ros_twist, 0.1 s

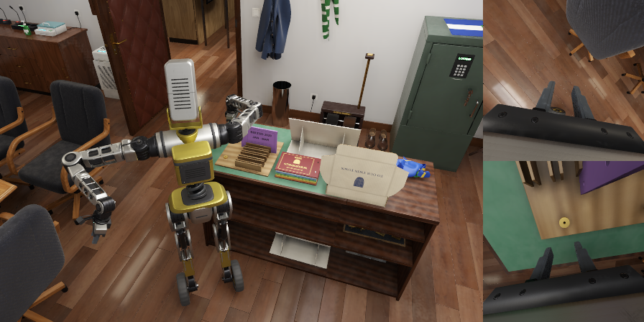R 565 -333 908, 4 1 -100, -84 55 -2, 42. L -210 485 971, 5 46 -89, 99 8 9, 33. Base. Camera -1320 79 2170, 75 -19 -63, -26 -97 -2

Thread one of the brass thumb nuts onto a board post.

right_twist: {linear: {x: -0.043, y: -0.053, z: -0.128}, angular: {x: 0.01, y: 0.14, z: -0.03}}
right_gripper: {position: 0.042}
left_twist: {linear: {x: 0.000, y: 0.000, z: 0.000}, angular: {x: 0.00, y: 0.00, z: 0.00}}
left_gripper: {position: 0.033}
cmd_vel: {linear: {x: 0.000, y: 0.000}, angular: {z: 0.00}}
